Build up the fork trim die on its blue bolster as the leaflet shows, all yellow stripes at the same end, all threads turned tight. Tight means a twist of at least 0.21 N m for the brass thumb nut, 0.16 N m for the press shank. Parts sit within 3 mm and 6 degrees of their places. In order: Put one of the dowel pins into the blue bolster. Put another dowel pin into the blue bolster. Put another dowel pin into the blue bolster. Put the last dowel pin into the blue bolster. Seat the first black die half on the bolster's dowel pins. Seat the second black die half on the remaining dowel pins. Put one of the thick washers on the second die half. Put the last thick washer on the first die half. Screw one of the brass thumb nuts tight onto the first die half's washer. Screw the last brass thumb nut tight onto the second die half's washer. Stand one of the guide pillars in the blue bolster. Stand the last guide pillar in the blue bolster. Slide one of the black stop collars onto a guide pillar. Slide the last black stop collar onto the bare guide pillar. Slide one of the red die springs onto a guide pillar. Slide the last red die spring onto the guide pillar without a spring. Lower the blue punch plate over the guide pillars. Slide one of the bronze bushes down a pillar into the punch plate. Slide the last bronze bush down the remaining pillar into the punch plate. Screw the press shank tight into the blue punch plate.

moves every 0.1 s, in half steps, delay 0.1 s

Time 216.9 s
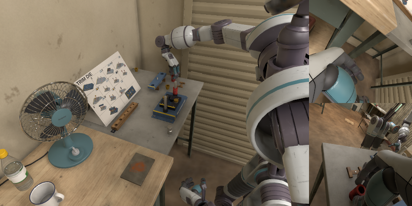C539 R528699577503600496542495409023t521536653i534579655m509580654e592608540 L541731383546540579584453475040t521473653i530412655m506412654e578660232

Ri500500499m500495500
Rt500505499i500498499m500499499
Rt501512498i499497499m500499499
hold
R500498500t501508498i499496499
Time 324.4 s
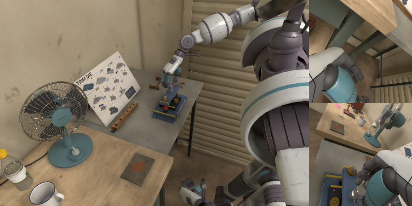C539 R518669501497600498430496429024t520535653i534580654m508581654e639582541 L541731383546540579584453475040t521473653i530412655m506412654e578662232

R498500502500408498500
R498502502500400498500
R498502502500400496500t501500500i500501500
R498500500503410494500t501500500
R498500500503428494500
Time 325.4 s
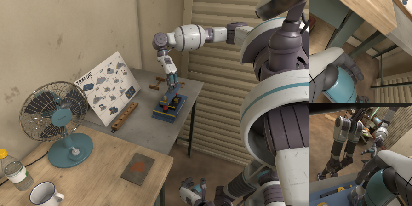C539 R517669501501600495530495405026t521534653i534581654m508582654e613611542 L541731383546540579584453475040t521473653i530412655m506412654e578662232

hold
Rt500504500i500499501m501497501
R500500500500502500500t500505500i500497501m501496501
R502500500500504500500t500502500i500496500m500495500
R502500500500506500500t500499500i500494500m500494500
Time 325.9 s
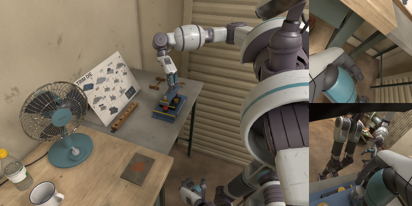C539 R517669501502600495529495404022t521536654i534580655m509579655e613611542 L541731383546540579584453475040t521473653i530412655m506412654e578662232

Ri500494500m500497500
R500502500500504500500i500495500m500500499
R500506502500508500500t501508498i499498499m500496498
R500508502500514500500t502521494i499494497m499491496
R500508502500520500500t503531490i498488495m499486494
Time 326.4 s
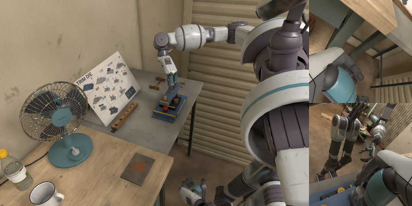C539 R517670501502600496522495403018t521537653i534575654m509575654e615610542 L541731383546540579584453475040t521473653i530412655m506412654e578662232

R500506500500526500500t504532489i498486495m499485494
R500506498500528500500
R502508498500530500500
R502508500500530500500t505530489
R502508500500530502500
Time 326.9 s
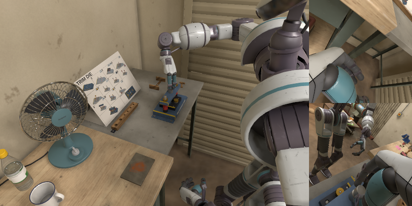C539 R518670501501600496500496400016t520538653i534574654m509575654e622604543 L541731383546540579584453475040t521473653i530412655m506412654e578662232

R500508498500530502500
R502508498500530500500
R500508498500528500500
R500508498500528500500
R500508498500530502500
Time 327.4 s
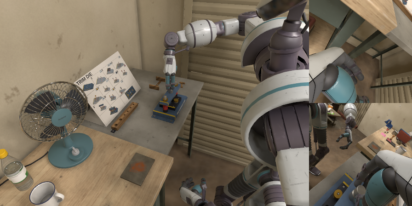C539 R518670501500600497475497403015t519538653i534574654m509575654e629596542 L541731383546540579584453475040t521473653i530412655m506412654e578662232

R500508498500530502500
R500508500500530500500t508531489m498485493
R500508500498530500500
R500508500498526500500
R500508500500520502500t511530489
